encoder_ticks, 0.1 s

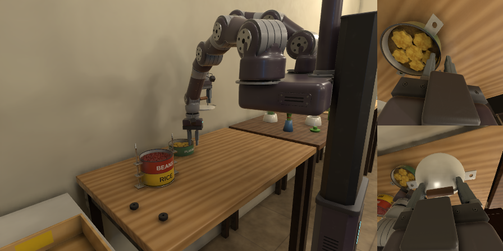R joints 2 53 14 67 0 46 6, 571 -207 231, 1 0 -100, -13 -99 0, 77. L joints -27 74 25 44 0 36 -32, 503 -33 55, 0 0 -100, -86 -52 0, 26. Torso joints 931. Base. Camera -226 811 444, 64 -72 -26, -75 -66 -3
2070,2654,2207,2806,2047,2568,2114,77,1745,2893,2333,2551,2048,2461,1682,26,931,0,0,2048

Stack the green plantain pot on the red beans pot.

2070,2652,2207,2807,2047,2568,2114,67,1745,2897,2334,2549,2048,2457,1682,26,931,0,0,2048
